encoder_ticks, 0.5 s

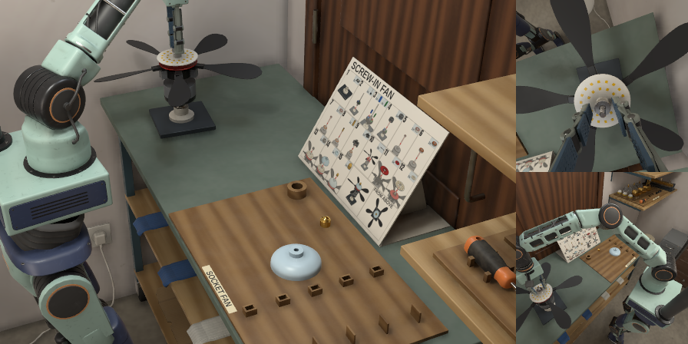R joints -18 53 48 67 -38 75 -108, 487 412 247, 0 0 -100, 17 99 0, 39. Torso joints 434. Base. Camera -299 -1432 1122, 41 73 -54, 87 -49 -1
1848,2647,2596,2811,1616,2905,824,39,434,0,0,2048

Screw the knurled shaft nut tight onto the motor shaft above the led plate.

1886,2695,2705,2804,1521,2950,270,39,434,0,0,2048
